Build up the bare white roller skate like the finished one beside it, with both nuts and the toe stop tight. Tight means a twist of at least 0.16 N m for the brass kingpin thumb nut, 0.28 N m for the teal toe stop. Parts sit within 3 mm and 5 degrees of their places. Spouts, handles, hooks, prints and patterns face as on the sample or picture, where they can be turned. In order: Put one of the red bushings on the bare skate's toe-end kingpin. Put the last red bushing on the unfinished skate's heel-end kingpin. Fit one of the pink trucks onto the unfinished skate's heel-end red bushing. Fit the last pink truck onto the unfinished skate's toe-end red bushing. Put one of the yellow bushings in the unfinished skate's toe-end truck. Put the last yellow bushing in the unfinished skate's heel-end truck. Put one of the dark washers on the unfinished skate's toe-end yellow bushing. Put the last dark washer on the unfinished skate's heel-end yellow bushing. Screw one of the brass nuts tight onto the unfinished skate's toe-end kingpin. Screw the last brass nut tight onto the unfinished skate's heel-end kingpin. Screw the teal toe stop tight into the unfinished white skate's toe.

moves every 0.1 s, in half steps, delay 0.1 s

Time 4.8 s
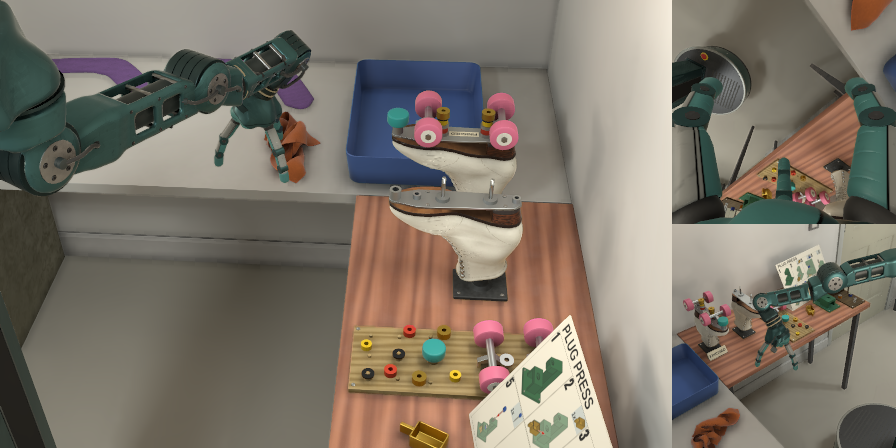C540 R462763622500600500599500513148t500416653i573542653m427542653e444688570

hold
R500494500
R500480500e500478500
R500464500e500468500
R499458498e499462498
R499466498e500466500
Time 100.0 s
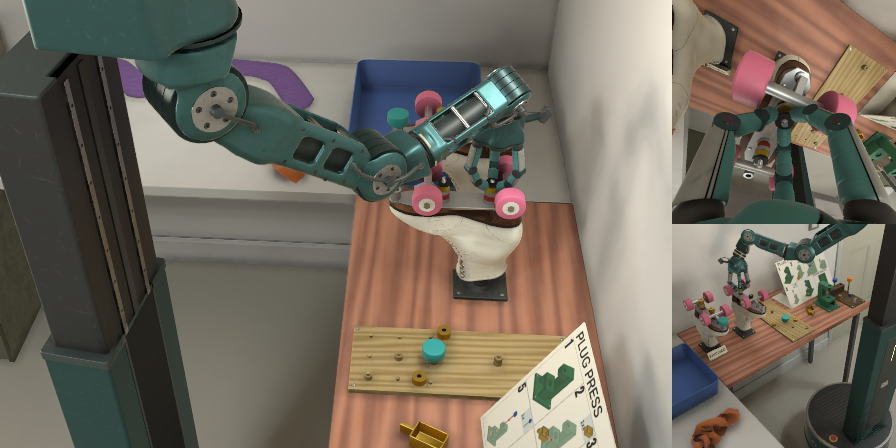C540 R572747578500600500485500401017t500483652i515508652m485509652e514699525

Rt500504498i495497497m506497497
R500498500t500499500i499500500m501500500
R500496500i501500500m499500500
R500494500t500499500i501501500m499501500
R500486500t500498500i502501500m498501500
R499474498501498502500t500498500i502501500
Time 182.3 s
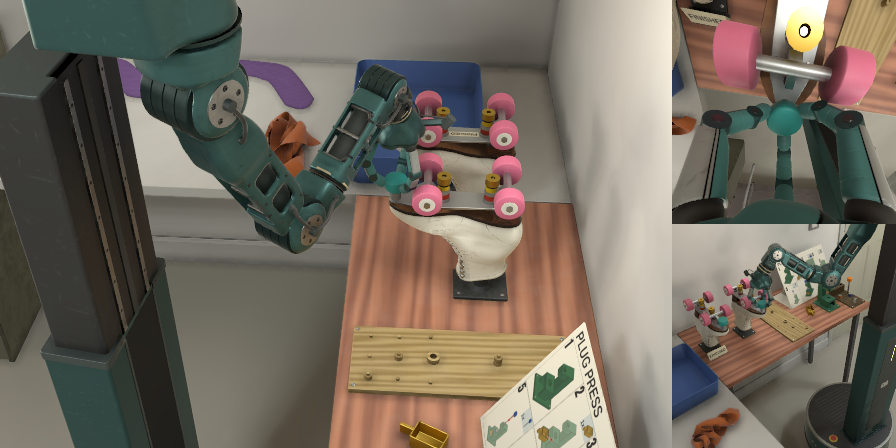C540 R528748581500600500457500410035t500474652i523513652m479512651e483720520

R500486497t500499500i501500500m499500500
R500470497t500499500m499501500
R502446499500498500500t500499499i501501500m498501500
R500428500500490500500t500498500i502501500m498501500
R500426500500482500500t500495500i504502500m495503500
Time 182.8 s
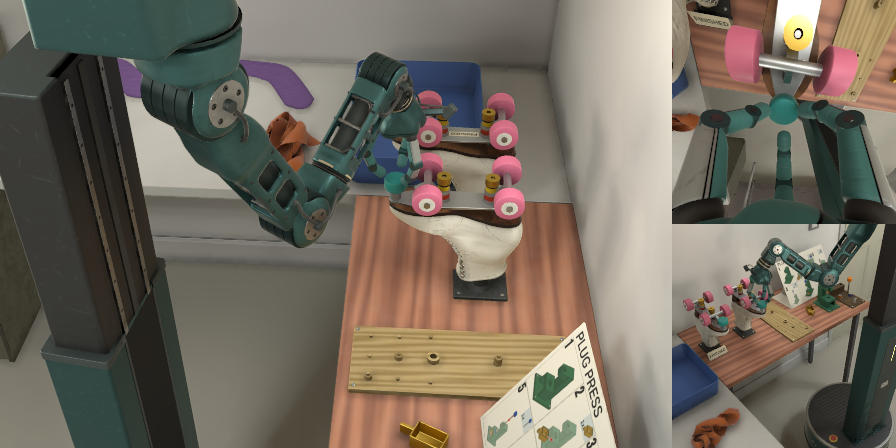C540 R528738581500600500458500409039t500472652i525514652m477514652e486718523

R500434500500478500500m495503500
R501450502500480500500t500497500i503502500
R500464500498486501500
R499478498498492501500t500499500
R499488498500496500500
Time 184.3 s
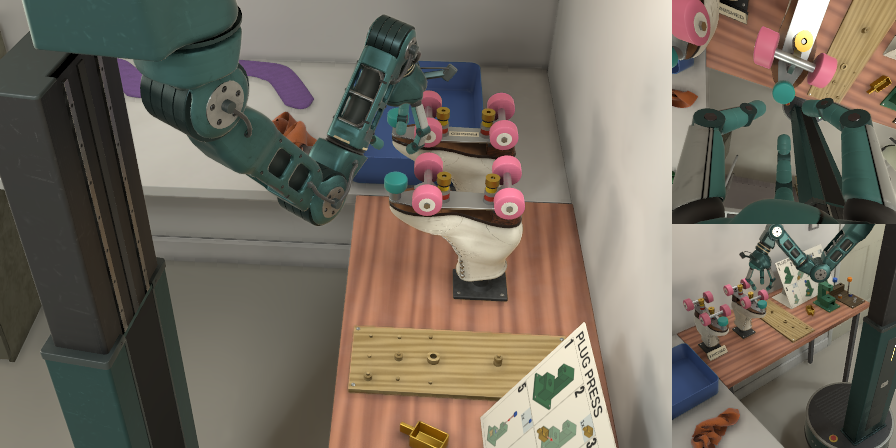C540 R528725581500600500473500404049t500467652i529517652m472516652e492713528

hold
hold
hold
hold
hold
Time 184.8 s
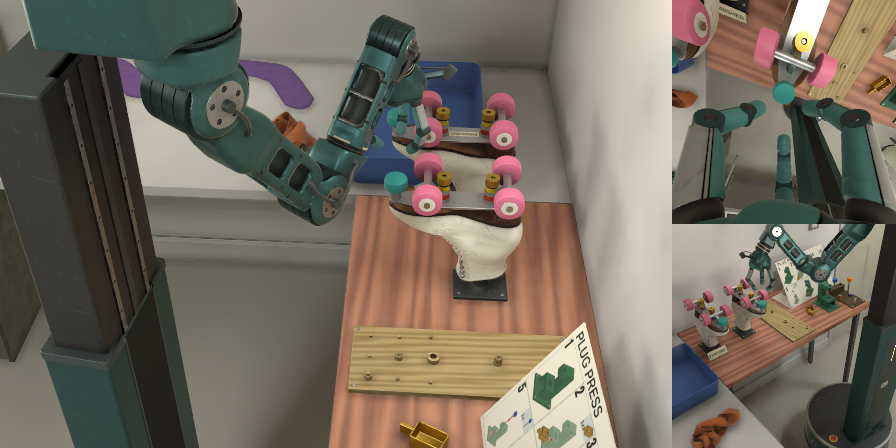C540 R528725581500600500473500404049t500467652i529517652m472516652e492713528

done
